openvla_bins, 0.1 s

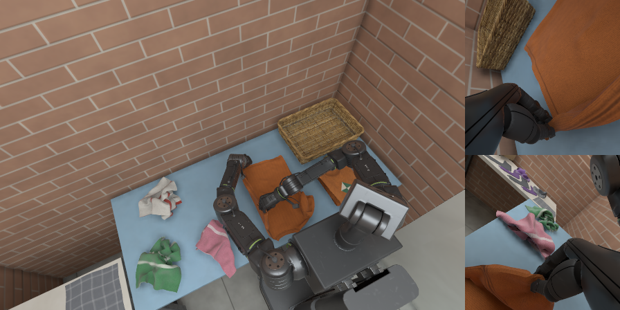R 152 259 1244, -9 57 82, -94 21 -25, 0, tips 13 31 105, 18 43 106, 3 41 107, -10 38 103, -23 40 92. L 57 65 1460, -28 37 89, -82 39 -42, 0, tips 13 -31 106, 19 -44 106, 5 -43 107, -11 -38 102, -24 -40 92. Base. Camera 1328, -7 -52 -85

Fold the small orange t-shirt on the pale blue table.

138 128 131 126 122 130 0 128 128 128 128 128 128 128 128 128 128 128 128 128 128 128 132 128 129 127 124 132 0 128 128 128 128 128 128 128 128 128 128 128 128 128 128 128 128 128 128
